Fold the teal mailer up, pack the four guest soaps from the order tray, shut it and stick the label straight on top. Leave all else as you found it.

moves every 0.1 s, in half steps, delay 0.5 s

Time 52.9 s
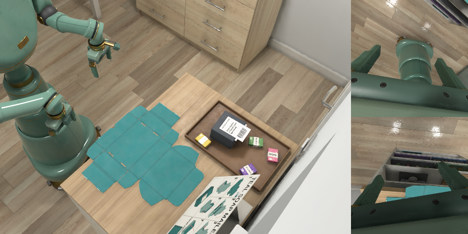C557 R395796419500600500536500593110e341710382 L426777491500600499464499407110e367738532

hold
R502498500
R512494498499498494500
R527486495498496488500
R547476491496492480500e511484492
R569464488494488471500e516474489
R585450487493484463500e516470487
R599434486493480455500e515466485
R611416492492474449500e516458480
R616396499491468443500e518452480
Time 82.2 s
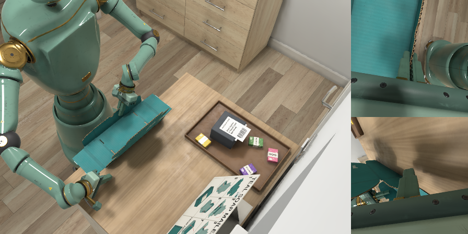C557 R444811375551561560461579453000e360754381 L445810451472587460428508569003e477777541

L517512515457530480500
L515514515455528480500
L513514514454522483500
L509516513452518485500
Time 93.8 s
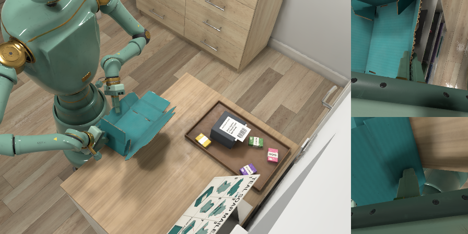C557 R436808416538580546448560438000e346745378 L441812453510569429436559548003e465789557

R474474432514498450500 L500522502498502490500
R489462435506496448500 L500528502497502486500
R502448440502496449500 L502532500495500487500
R516430456508496460500 L504532497493500487500
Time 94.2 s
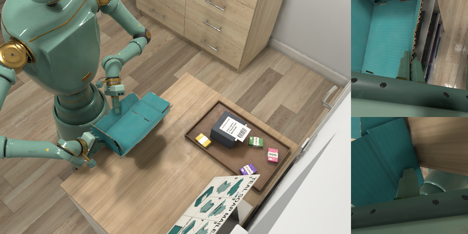C557 R432806410547568556456573448000e340744379 L440812453507570429436558550003e465789557

R525418471515494475500 L509532496493500485500
R525422481515494485500 L511532496495500485500
R520440488512496489500 L513528493495498485500
R511466492 L511522494496498489500
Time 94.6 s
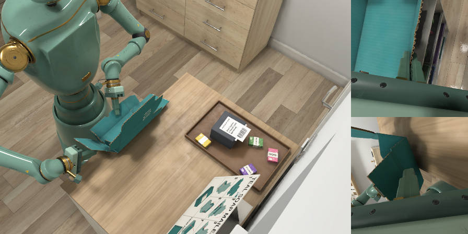C557 R427800397564543564486588454000e330744381 L440816453510566425440564548003e464790559

R504486497 L507516496496498493500
R500498500502500500500
hold
hold
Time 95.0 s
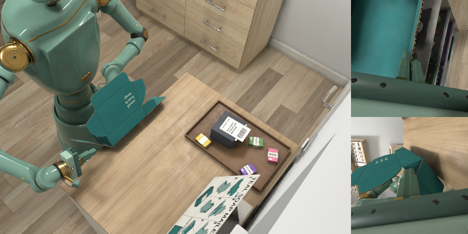C557 R432784391567526569503592462000e332745381 L442822452516559421447573544003e462791562

hold
R491508516497500496500 L504506499502498500500
R486514533495500495500
R501514555496498493500 L500504502500498498500
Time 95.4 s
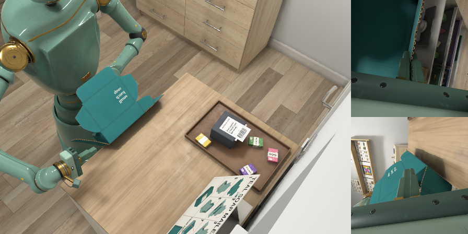C557 R433781390568523570505593464000e333745381 L442824451519554418451577540003e460792563

R526512568500498492500 L498502502499498496500
R542512575 L498500502497500495500
R543514573500500500500 L498498502497500495500
R526526556495502505500e516512499
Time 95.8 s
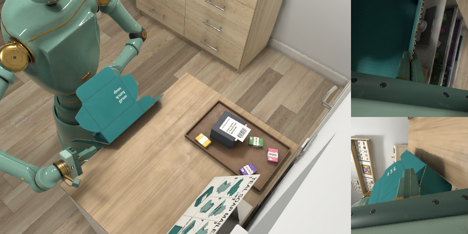C557 R432782392568523570506593463000e332745381 L442825451519554418452578540003e459792563

R505534534493504505500 L500500500500498498500
R492526512495502505500
R489510494496502503500 L500500500
R478494464495502503500
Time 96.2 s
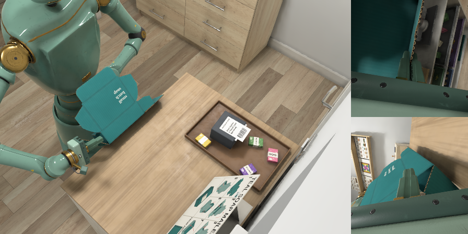C557 R437785407568520570511592463000e333748382 L442825452521551417454580538003e458793564

R464488440493502505500
R447496429491504508500
R439514439488506511500
R439546469483508516500
